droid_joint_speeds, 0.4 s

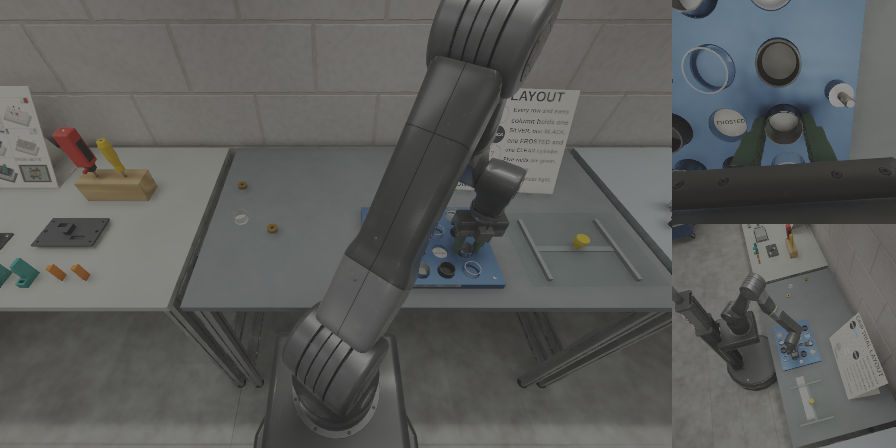R joints 38 43 95 0 42 -38, 383 -337 35, 0 0 -100, 0 -100 0, 38. Torso joints 451. Base. Head 0 49. Camera -91 -2 670, 66 0 -75, 0 -100 0

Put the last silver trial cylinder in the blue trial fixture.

[0.00, -0.01, 0.00, 0.00, 0.01, 0.00, 0.53, 0.000, 0.000, 0.000, 0.000, 0.00, 0.00]
